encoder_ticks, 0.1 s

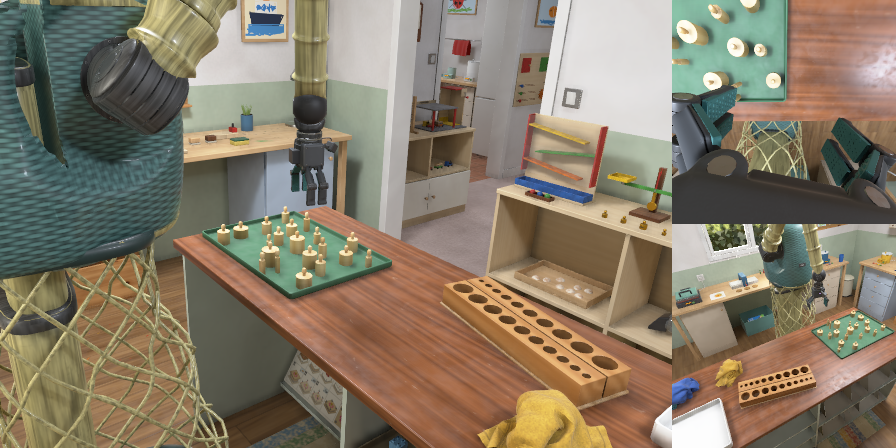R joints 140 -7 21 130 -38 -14 70, 502 -45 277, -1 -1 -100, -21 -98 1, 112. Torso joints 845. Base. Camera -201 -1206 727, 53 77 -36, 83 -55 3
3641,1969,2285,3532,1616,1892,2841,112,845,0,0,2048

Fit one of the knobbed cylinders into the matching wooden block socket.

3640,1970,2284,3531,1616,1893,2841,112,845,5,0,2074
